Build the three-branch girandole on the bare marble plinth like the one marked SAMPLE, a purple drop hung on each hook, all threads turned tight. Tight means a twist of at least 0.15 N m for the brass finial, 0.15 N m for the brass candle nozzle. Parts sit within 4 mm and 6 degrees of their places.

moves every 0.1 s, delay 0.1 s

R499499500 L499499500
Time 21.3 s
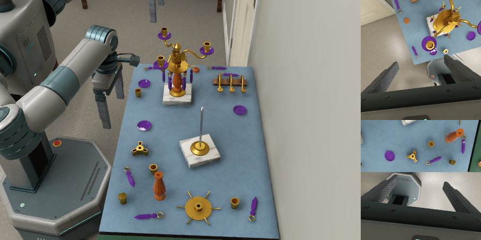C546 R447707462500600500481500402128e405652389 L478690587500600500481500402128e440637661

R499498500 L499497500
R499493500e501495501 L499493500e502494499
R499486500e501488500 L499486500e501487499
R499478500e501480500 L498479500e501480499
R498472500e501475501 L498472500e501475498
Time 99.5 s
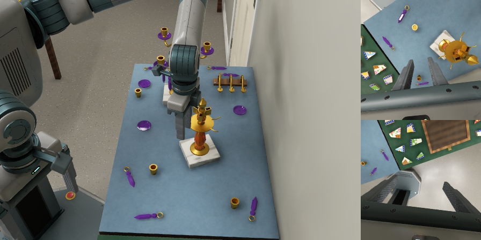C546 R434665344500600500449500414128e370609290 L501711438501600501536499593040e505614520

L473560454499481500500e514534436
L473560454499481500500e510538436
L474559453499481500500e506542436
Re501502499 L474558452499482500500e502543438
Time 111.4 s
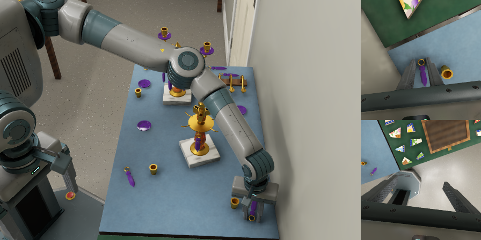C546 R434665344500600500449500414128e370610290 L557769401508600497405509530029e502664463

hold
hold
L499500502500500500497
hold
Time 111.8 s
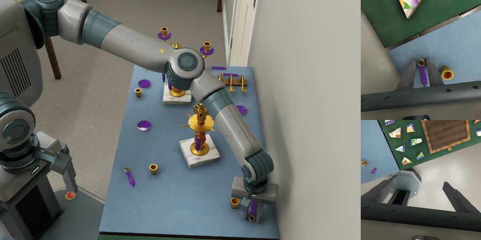C546 R434665344500600500449500414128e370610290 L557769401508600497405509530029e502664463

L499500501500500500497
hold
L499499501500500500497
hold
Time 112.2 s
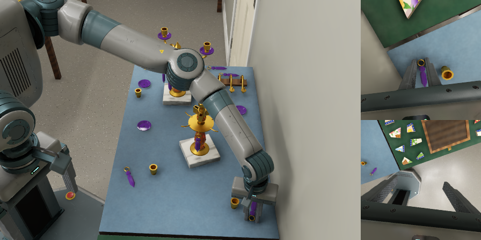C546 R434665344500600500449500414128e370610290 L557769401508600497405508530021e502665462

L499497501
L499488501500500499500
L499475501
L499456502e511470510
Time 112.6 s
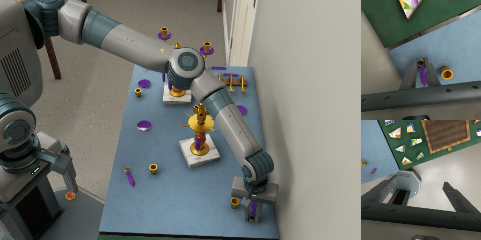C546 R434665344500600500449500414128e370610290 L557768401508600497405509530021e502664463

L499442503e512460515
L496434512e514454526
L494434524e514454537
L490440540500504501500e512456554
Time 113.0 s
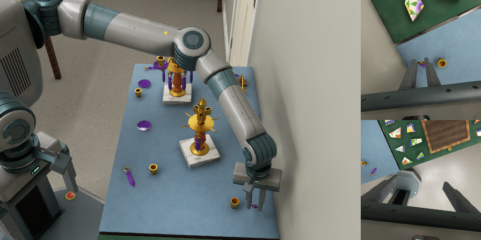C546 R434665344500600500449500414128e370610290 L557750403509600497405510530022e507652469

L488449554500509502500e509463564
L485462568501518502500e506472573
L483472577502526503500e499481578
L483479583502532503500e494485579
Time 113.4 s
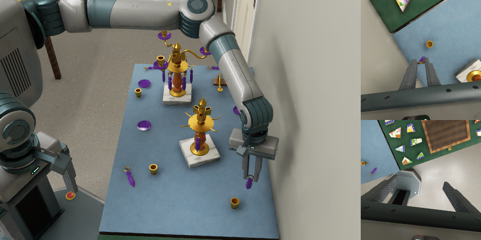C546 R434665344500600500449500414128e370610290 L553734420508600497409509541021e510637490

L483482585502536504500e489489578
L483483586503538504500e485491574
L482484585503538503500e481492571
L480487584503536503500
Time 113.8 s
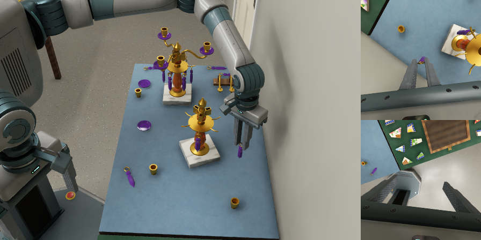C546 R434665344500600500449500414128e370610290 L548728447503600497433505574021e508632517

L478491580503533502500
L475498566503526502500
L475505550502518501500
L481506529501510501500
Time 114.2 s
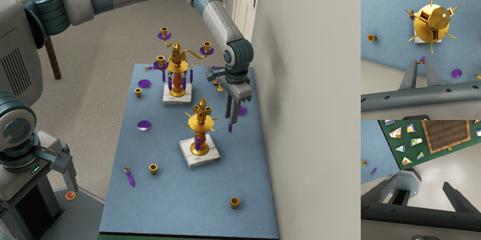C546 R434665345500600500449500414128e370610290 L542725472501600499463501593021e499631540

L489504514
hold
hold
L498499499501500500500
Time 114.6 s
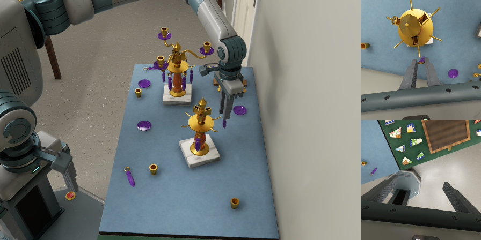C546 R434665345500600500449500414128e370610290 L538727478500600499468501595021e496633547

hold
hold
hold
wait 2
L499498499
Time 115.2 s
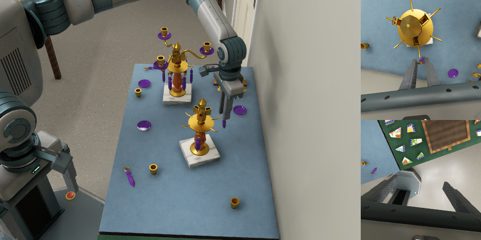C546 R434665345500600500449500414128e370610290 L538727477500600500468500595021e496632547

hold
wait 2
L495500499
L491502498
L487503497
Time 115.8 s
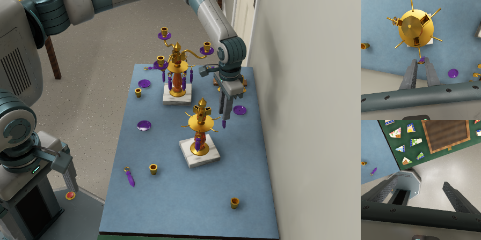C546 R434665345500600500449500414128e370610290 L538727477500600500468500595021e496632547

L486504496
L485505496500501500500
L486506496
L488505497e502498496
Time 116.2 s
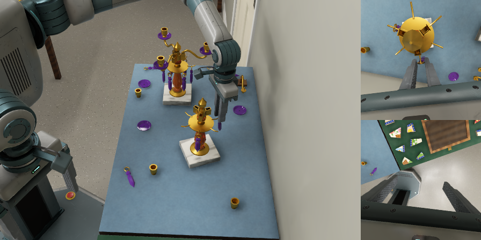C546 R434665345500600500449500414128e370610290 L534729476500600500469500595021e496633547

L492504497e502500497
Le502500497
hold
L498500500
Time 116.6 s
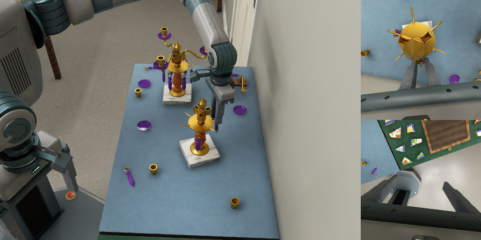C546 R434665344500600500449500414128e370610290 L531731475500600500469500595021e496633547

hold
hold
hold
L499499500500500500511
hold
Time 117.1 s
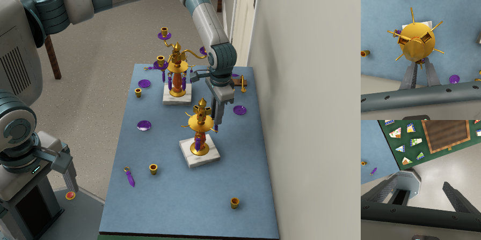C546 R434665345500600500449500414128e370609290 L531731475500600500469500595026e496633547

hold
hold
L499493500
L499483500
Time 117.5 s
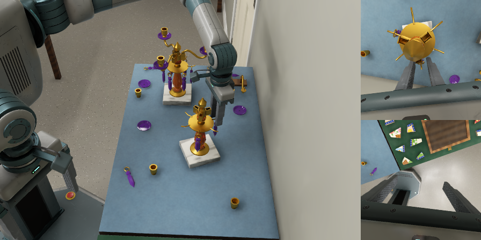C546 R434665345500600500449500414128e370609290 L531731475500600500469500595032e496633547

L500474505500496499500
L502470513500491500500
L506472529500483500500
L511476547500475500500
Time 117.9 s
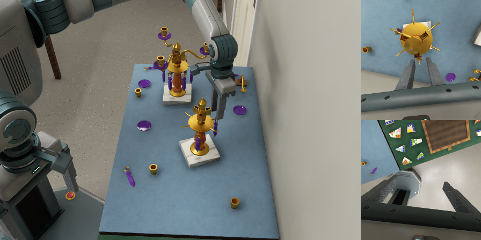C546 R434665344500600500449500414128e370609290 L532723477500600500464500593032e495631549

L516482562500468500500e474499535
L518489572500462500500e471502537
L520496576500458500500e472505533
L520502578500455500500e474507529
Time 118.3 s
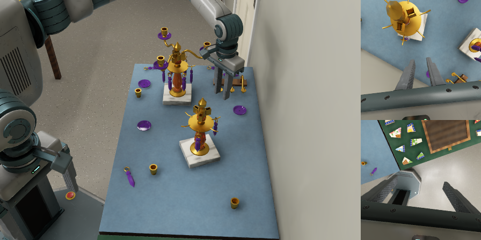C546 R434665345500600500449500414128e370610290 L537718497500600499433501574032e486631561

L520508578500453500500
L520510578500451500500
L519513578501450500500
L517514578501449500500
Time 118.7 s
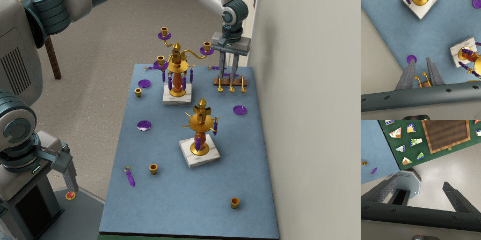C546 R434665345500600500449500414128e370610290 L545721523500600499404500529032e477634571

L513515578501449500500
L509515579501449500500
L500516578501449500500
L490518577501450499500
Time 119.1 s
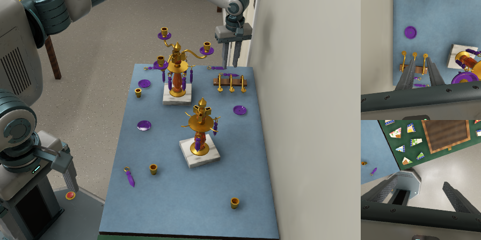C546 R434665345500600500449500414128e370610290 L550726549499600499404499471032e472637575

L481522574501451499500
L476527572501452499500
L474532569500453500500
L474537567500455500500
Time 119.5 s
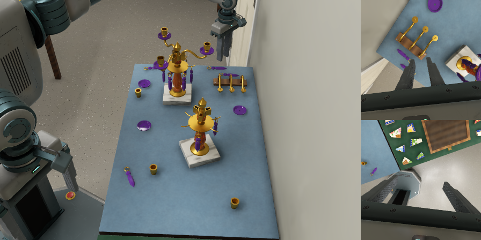C546 R434665345500600500449500414128e370610290 L544734573500600499435500424032e465639581

L476542562500458500500
L478547557501461500500
L483547545501468500500
L489544530501476500500
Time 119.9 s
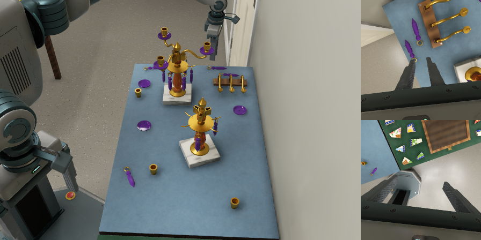C546 R434665345500600500449500414128e370610290 L537749594500600499478499402032e462641583

L494534516501485499500
L497520507
hold
L499501500
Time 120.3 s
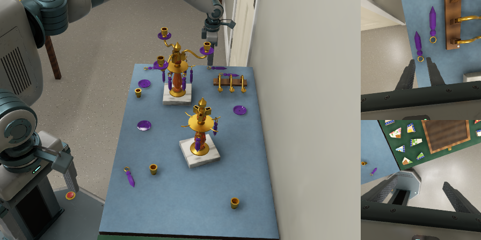C546 R434665345500600500449500414128e370610290 L535760600500600500495500400032e468644579

hold
hold
L499511500500501500497
L499522500
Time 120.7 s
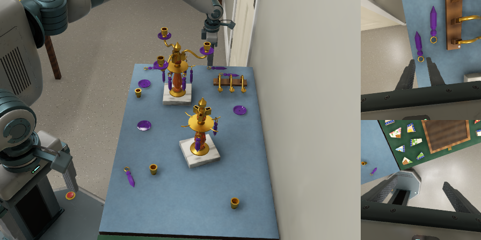C546 R434665345500600500449500414128e370610290 L535760600500600500495500400032e468644578

L499527500
L500523500e513519487
L499514500
hold
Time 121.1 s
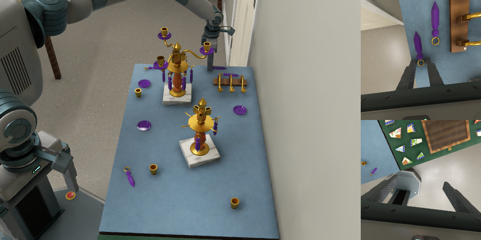C546 R434665345500600500449500414128e370610290 L536769600500600500495500400029e473648574

L498501499500500500500
hold
hold
hold
